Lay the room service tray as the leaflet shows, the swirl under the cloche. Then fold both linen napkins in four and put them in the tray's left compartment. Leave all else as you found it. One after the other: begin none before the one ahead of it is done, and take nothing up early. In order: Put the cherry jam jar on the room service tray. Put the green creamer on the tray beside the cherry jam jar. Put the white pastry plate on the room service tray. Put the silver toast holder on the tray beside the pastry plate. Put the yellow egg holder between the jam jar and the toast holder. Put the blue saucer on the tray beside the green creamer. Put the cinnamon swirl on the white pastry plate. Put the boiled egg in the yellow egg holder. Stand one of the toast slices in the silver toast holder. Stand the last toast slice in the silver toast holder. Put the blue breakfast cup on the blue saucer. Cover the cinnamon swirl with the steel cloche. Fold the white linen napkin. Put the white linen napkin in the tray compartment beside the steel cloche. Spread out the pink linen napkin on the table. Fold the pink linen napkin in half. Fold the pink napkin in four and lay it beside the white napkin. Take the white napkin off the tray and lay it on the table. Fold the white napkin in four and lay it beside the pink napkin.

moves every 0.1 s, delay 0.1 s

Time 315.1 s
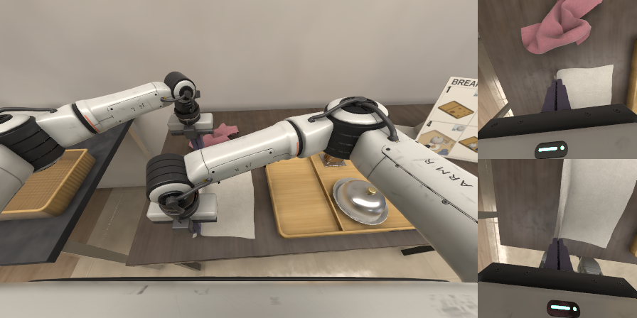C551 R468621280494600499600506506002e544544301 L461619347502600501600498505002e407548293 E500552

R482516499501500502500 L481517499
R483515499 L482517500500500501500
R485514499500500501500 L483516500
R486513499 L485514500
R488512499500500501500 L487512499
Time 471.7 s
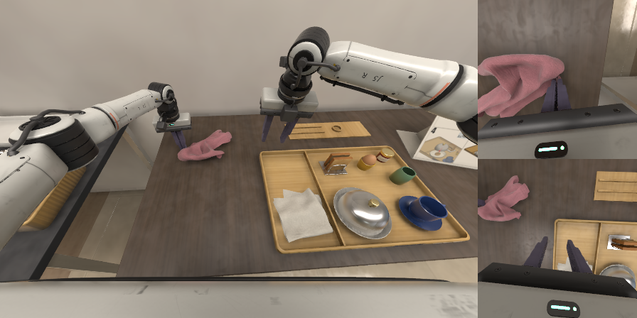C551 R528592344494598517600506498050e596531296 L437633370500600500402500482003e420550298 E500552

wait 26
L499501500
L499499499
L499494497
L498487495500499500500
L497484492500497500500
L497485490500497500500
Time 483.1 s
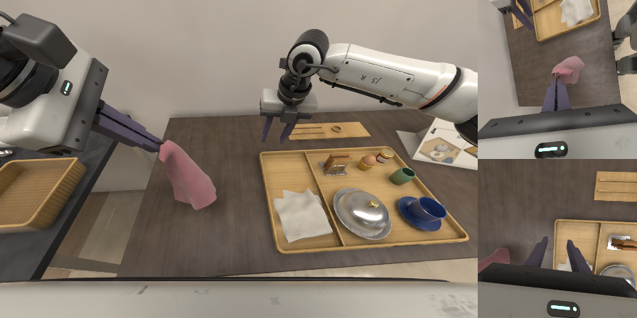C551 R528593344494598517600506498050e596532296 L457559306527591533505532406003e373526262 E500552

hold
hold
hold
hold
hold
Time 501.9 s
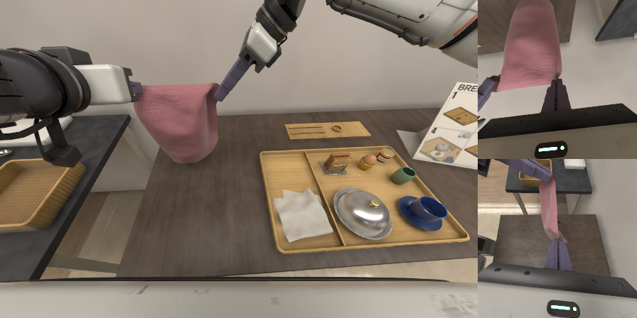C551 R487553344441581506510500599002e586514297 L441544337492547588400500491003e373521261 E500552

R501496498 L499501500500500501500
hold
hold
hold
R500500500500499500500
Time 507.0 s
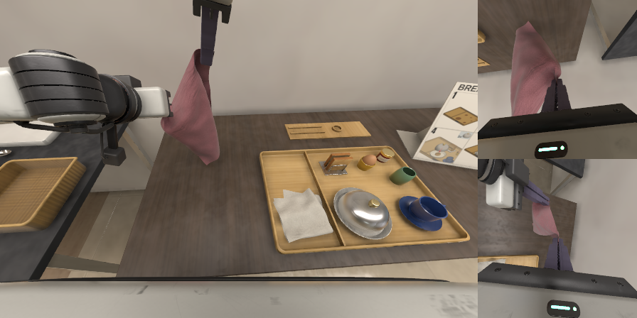C551 R482533346476588540496458591002e566490291 L449563342493563577400500491003e381524274 E500552

R500496501502500499500
L499503500
hold
hold
hold
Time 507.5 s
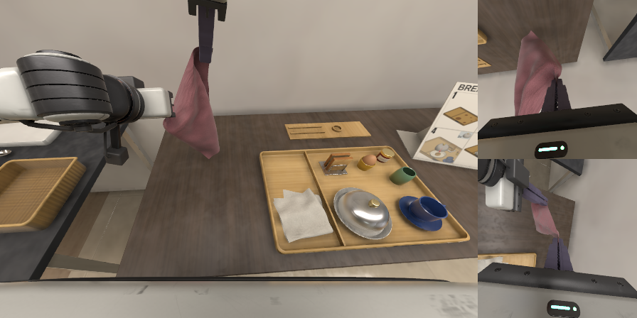C551 R482532346477588542495456590002e565490291 L450564342494564577400501491003e381524274 E500552

hold
hold
hold
L500500500500500500500
hold
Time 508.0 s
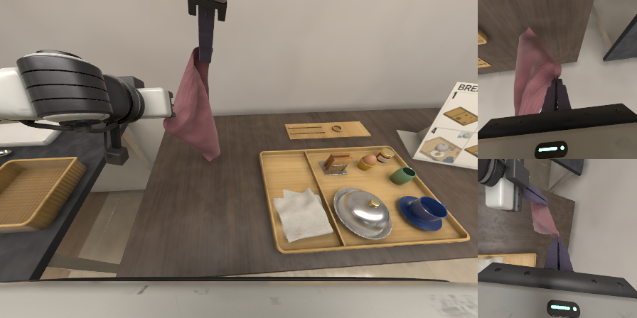C551 R482532346477588542495456589002e565490291 L450564342494564577400501491003e381524274 E500552

hold
hold
L499501500500500501537
hold
hold
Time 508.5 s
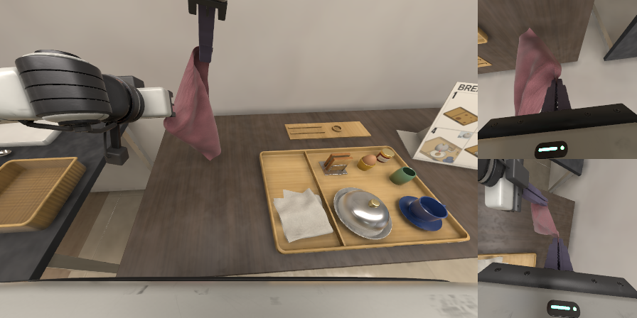C551 R482532346477588542495456590002e565490291 L450564342494563577400501492003e381524274 E500552

L498502500499499500500
hold
R500500499
hold
hold
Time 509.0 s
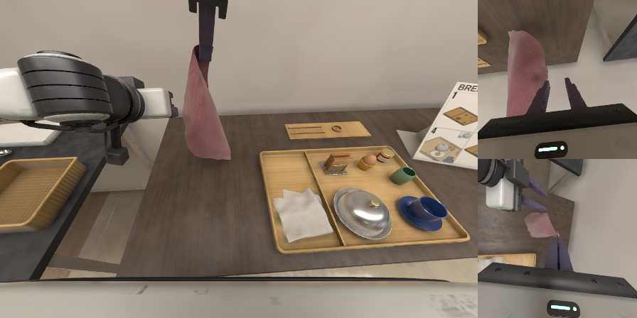C551 R482531346477588542495456589002e565489291 L450564342494564577400501491040e381525274 E500552

hold
hold
hold
hold
hold
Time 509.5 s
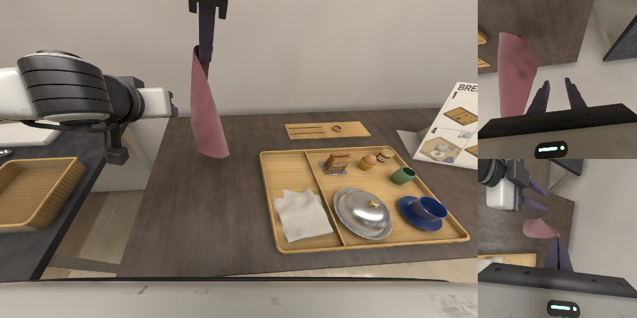C551 R482531346477588542495456590002e565489291 L450564342494564577400501491040e381525274 E500552

hold
hold
hold
hold
L489498494499500501500
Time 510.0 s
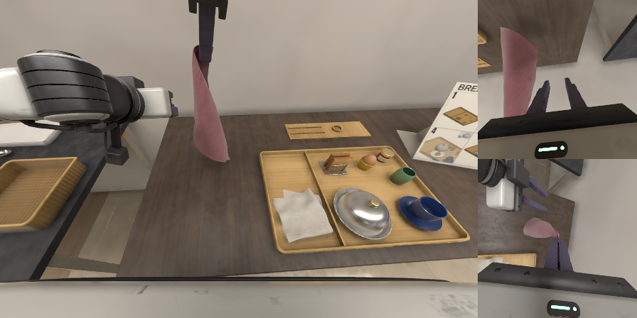C551 R482532346477588542495456590002e565490291 L450564342494564577400501491040e381525274 E500552

L478496489
L472495486499498497500
L472496487499495493500
R500500500 L479501491498493490500
L487505495497491487500
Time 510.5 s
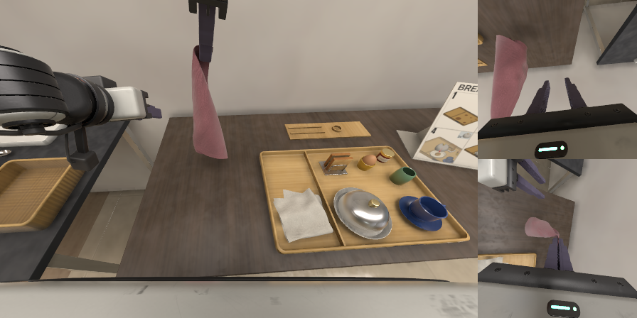C551 R482531346477588542495456590002e565490291 L438562337494566575401507486040e371526259 E500552

L491507497497491485500
L492507498498491485500
L491507498498490486500
L491507497498490486500
L492506498498491485500
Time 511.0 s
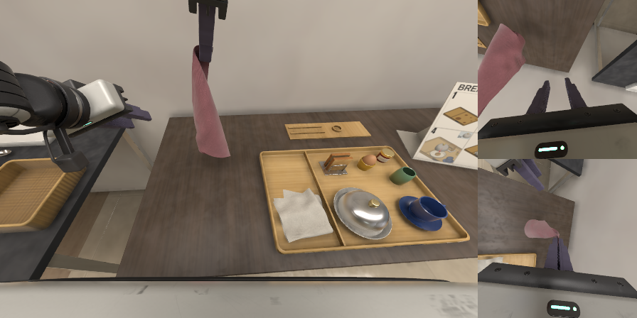C551 R482532346477588542495456590002e565490291 L432567335500570571412534467040e367529250 E500552

L492506498498491485500
L493506498497491485500
L495506498497491486500
L497506498497491486500
L499506497496492485500
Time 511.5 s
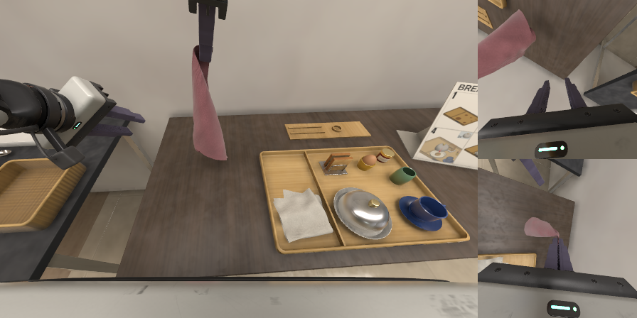C551 R482532346477588542495456590002e565490291 L429570334507572569430553452040e365531241 E500552

L499505498496492485500
L499505499496491486500
L499505498496491486500
L499505498497492485500
L499505499497492485500
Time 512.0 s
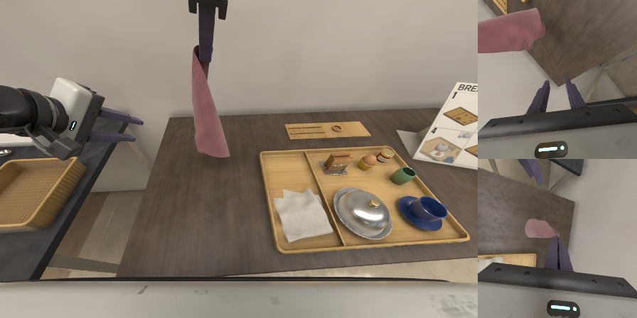C551 R482532346477588542495456590002e565490291 L429572333517573566456565438040e364532235 E500552

L499506498496491485500
L499505498496491486500
L499505499496492486500
L499505499496492485500
L499504499497491485500
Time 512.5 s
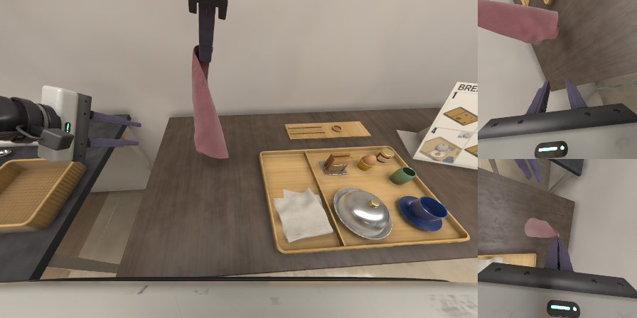C551 R482532346477588542495456590002e565490291 L428575332527572564486569429040e363532229 E500552

L499504498497491486500
L499505498496492486500
L499505499496492485500
L499505499496491485500
L499504499496491486500
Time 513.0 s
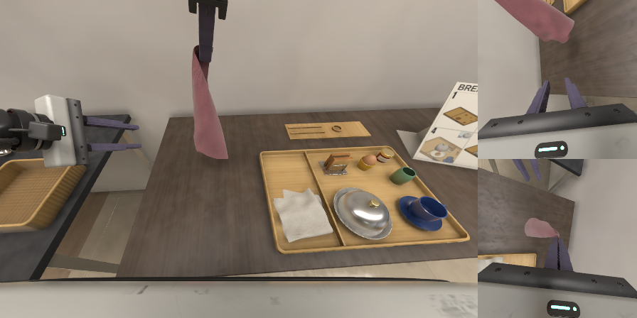C551 R482532346477588542495456590002e565490291 L428578331536567565518563425040e363532223 E500552

L500504499496492486500
L502506498495492485500
L503506497494493485500
L502506497494493486500
L502506497494493486500
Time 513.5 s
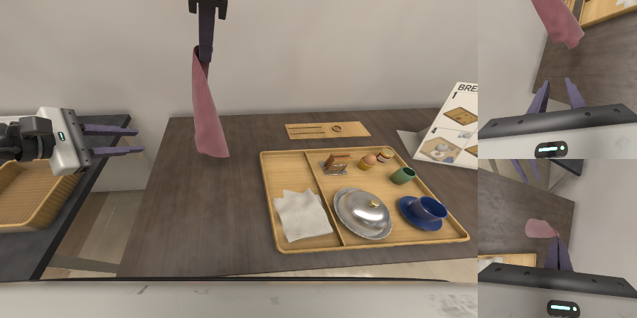C551 R482532346477588542495456590002e565490291 L428581330544562565545547424040e363532220 E500552

L502505497494493485500e499502495
L502505498494493485500e499503495
L503505498495493486500e499501496
L503505498495493486500e499500496
L502505498495493487500e499500497
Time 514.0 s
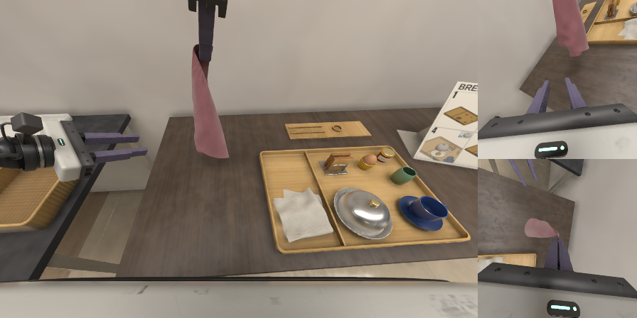C551 R482531346477588542495456589002e565489291 L430584329551556565565524428040e363532218 E500552

L501505498495494489500e500500497
L501504498495495490500e500500498
L502503498496496491500e500501499
L502502499497497493500
L501502500498498495500
